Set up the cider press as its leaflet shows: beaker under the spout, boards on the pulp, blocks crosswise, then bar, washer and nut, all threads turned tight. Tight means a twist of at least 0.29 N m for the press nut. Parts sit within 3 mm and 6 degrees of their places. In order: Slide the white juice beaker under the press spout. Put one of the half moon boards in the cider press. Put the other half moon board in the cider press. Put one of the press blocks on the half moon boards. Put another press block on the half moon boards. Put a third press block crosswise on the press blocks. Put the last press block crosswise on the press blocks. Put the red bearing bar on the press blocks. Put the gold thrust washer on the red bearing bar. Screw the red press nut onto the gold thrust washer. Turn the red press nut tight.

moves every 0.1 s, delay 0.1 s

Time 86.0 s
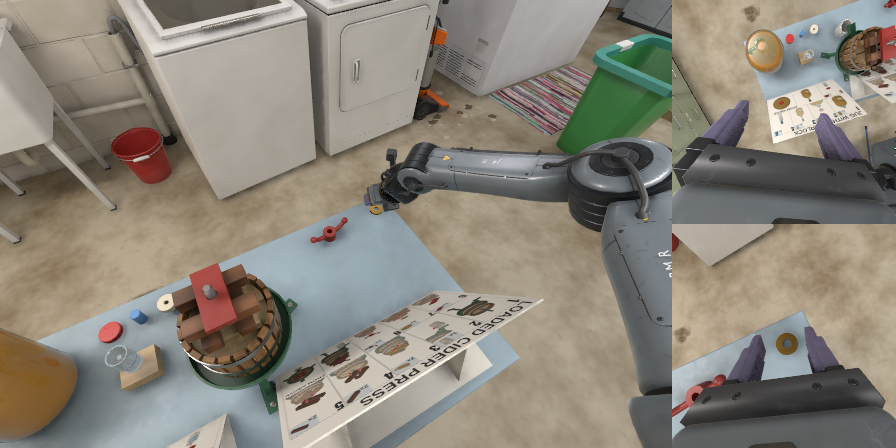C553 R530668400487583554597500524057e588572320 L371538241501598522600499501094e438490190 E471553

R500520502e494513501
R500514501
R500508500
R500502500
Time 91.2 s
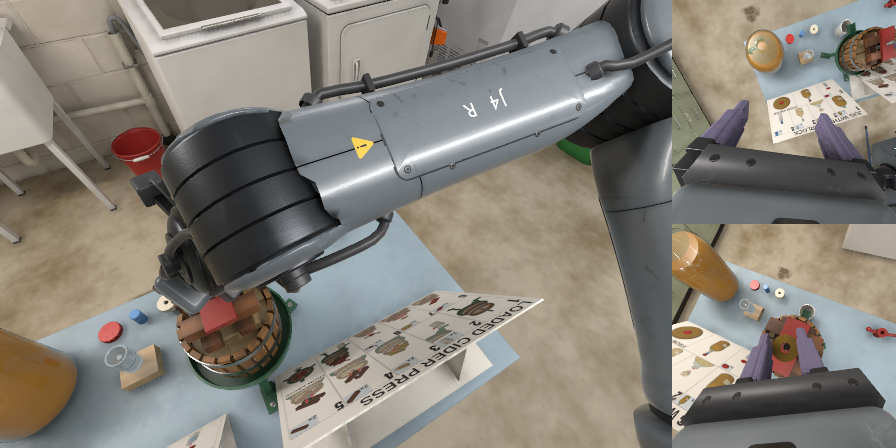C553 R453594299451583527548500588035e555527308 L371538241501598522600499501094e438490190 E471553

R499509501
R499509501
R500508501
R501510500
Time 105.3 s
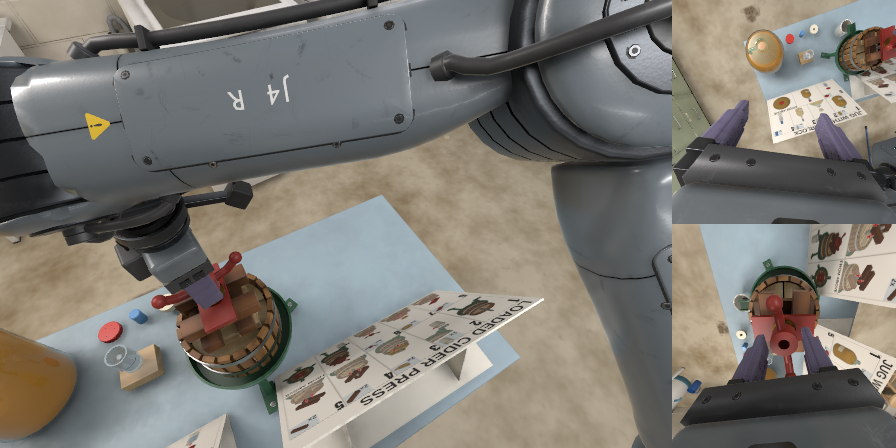C553 R455594299500600500562500421048e530515288 L371538241501598522600499501094e437490190 E471553

R485488520500500500460
R481497525500500500460
R481506525
R488514515
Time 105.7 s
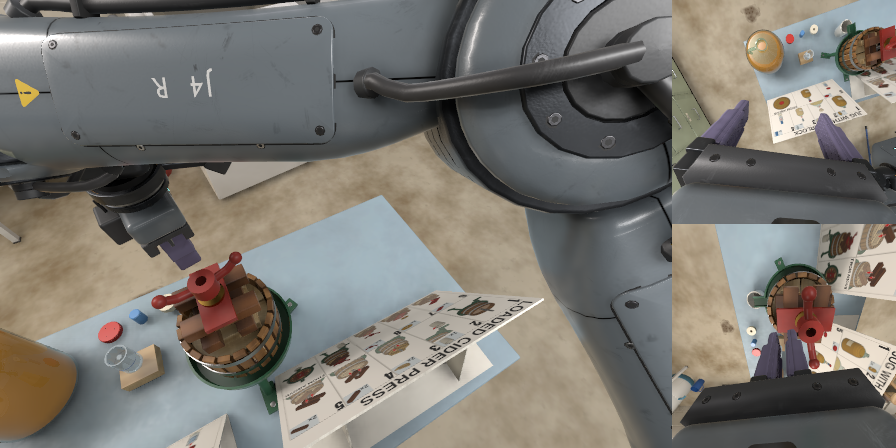C553 R447593309500600500562500421000e520519283 L371538241501598522600499501094e437490190 E471553

R499516505e500505505
R516511503
R531503502
R538500494
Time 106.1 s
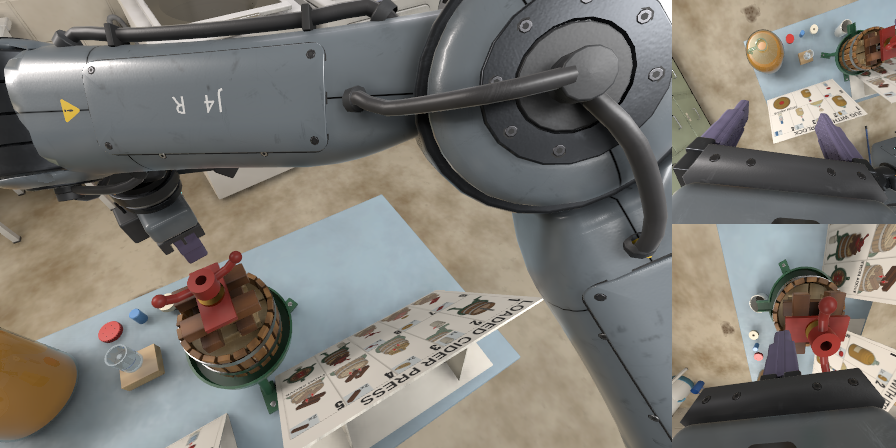C553 R453597311500600500562500421000e527518288 L371538241501598522600499501094e437490189 E471553

R538500482
R529500470
R517500462e518492502
R499501460
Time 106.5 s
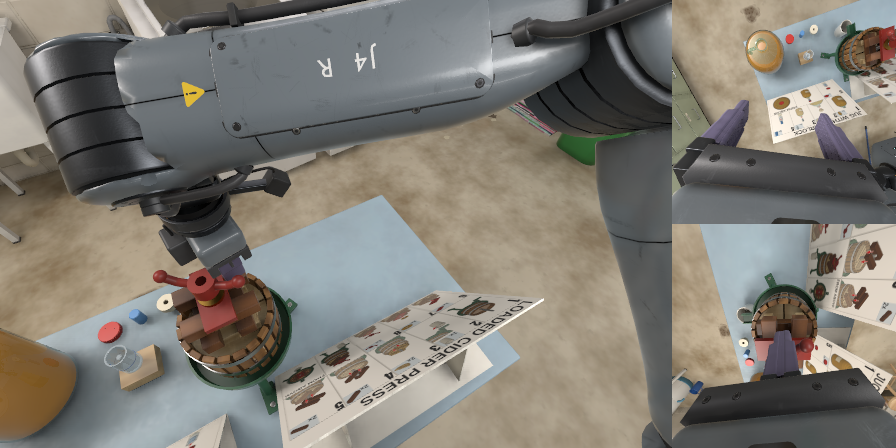C553 R466597299499600501562501421000e541514294 L371538241501598522600499501094e437490189 E471553

R482501463
R468501475
R460501490
R461501509
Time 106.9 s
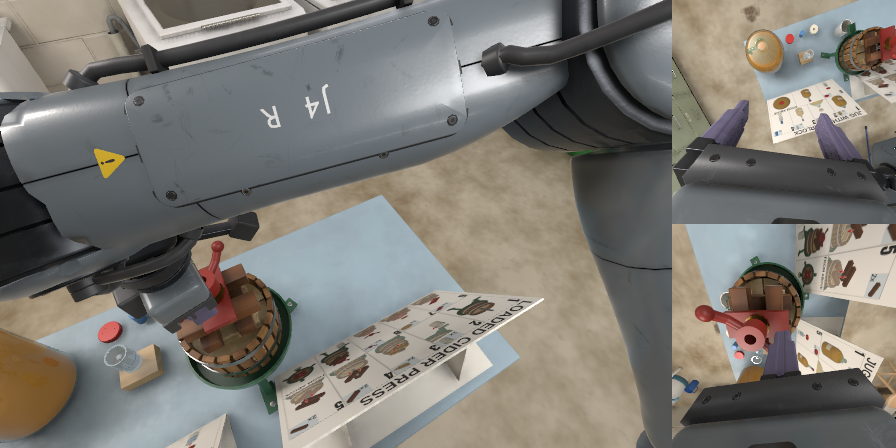C553 R454598288500600501561500421000e529516287 L371538241501598522600499501094e437490190 E471553

R467501523
R480501534
R496500541e493505499
R515500539e511498509
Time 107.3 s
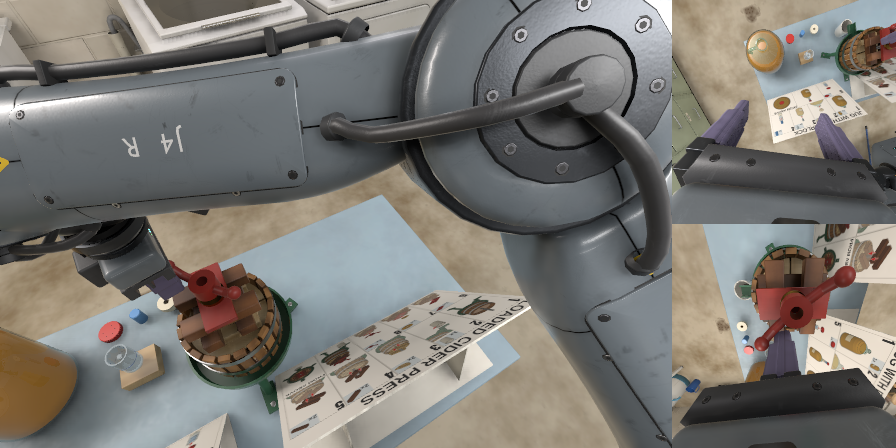C553 R445598302501600500562500421000e519520283 L371538241501598522600499501094e437490190 E471553

R529500530
R539500514
R541500497
R535501479
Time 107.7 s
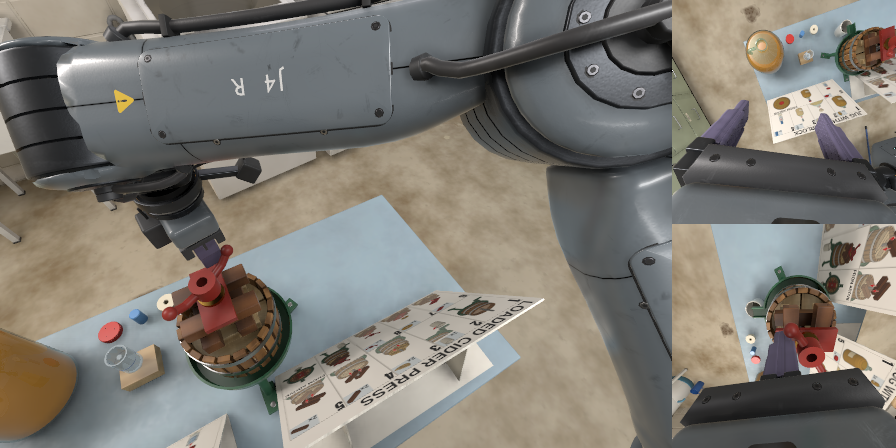C553 R460598308500600500562500421000e534516292 L371538241501598522600499501094e437490189 E471553

R525500468
R507500460e507493498
R489501460e489496491
R474501468e473501486
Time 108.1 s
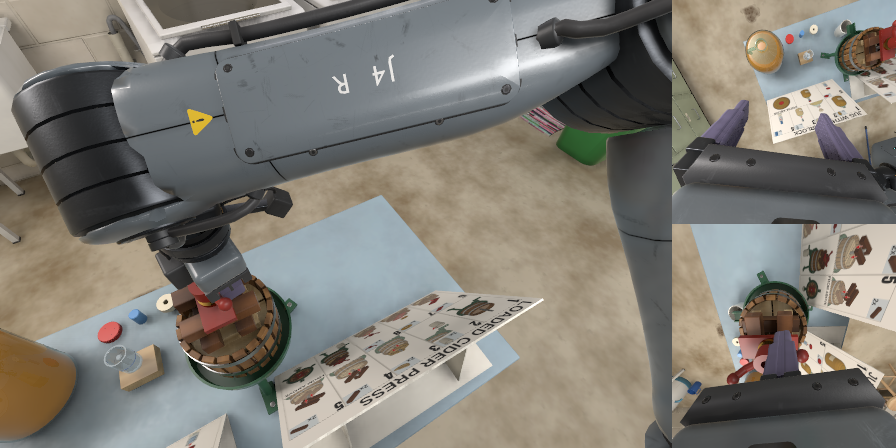C553 R464599292500600501561501421000e539514292 L371538241501598522600499501094e437490190 E471553

R464501481e464505482
R459501500e462509481
R462501517e465511482
R473501529e474511488
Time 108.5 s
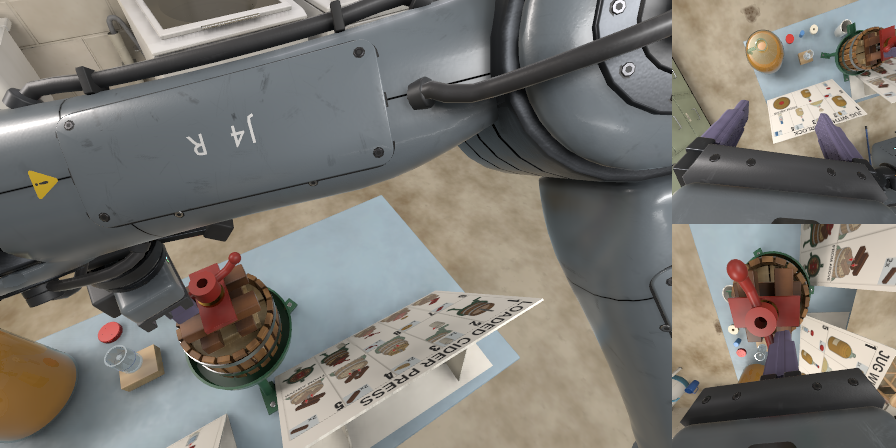C553 R448599291501600500561500421000e523517284 L371538241501598522600499501094e437490190 E471553

R488500539e486509496
R507500541e503504507
R523501535e519498516
R535501522e533492521
